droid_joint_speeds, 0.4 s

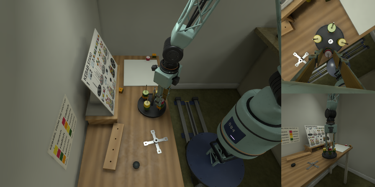R joints 26 30 134 0 16 30, 515 -238 126, 0 0 -100, -82 -57 0, 47. Torso joints 158. Base. Camera 821 286 874, -20 -61 -77, -96 26 5

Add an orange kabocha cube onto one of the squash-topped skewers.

[0.01, -0.16, -0.09, -0.12, 0.19, -0.08, 0.73, 0.000, 0.000, 0.000, 0.000]
